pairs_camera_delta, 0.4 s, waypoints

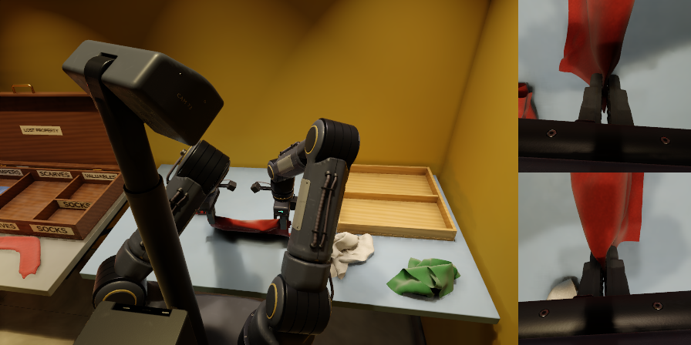R 82 173 1103, 7 82 56, 17 -56 81, 3. L -162 162 1150, 7 83 56, -17 56 -81, 5. Base. Camera 1634, -7 -83 -56

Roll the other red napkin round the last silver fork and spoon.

R: position x=-7 y=-8 z=-41 rotation rx=-0.1 ry=-0.1 rz=+0.2 grip=+1 | L: position x=-7 y=-9 z=-41 rotation rx=+0.0 ry=+0.3 rz=+0.3 | base forward=+0 left=+1 turn_left=+0.0
